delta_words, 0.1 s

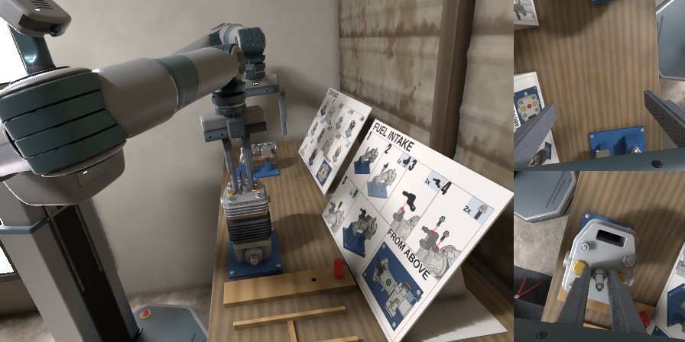R -69 300 639, 0 100 1, 97 0 23, 24. L -20 271 917, 0 100 -1, -100 0 -7, 126. Base. Camera 493, -5 39 92, 99 13 0

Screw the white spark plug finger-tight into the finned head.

R right 0 ccw 37 L right 0 B500500500
